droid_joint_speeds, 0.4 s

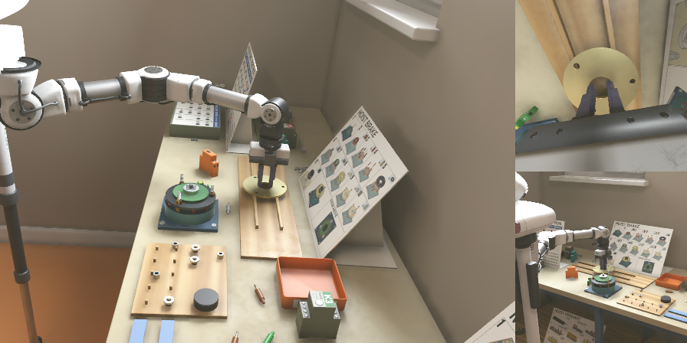R joints -33 95 95 61 83 88 65, 897 30 35, 0 0 -100, 100 -5 0, 21. Torso joints 607. Base. Camera 692 -1167 684, 13 88 -45, 99 -9 11

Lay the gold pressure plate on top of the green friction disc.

[-0.01, 0.07, -0.04, 0.02, -0.04, 0.06, -0.01, 0.76, 0.000, 0.000, 0.000, 0.000]
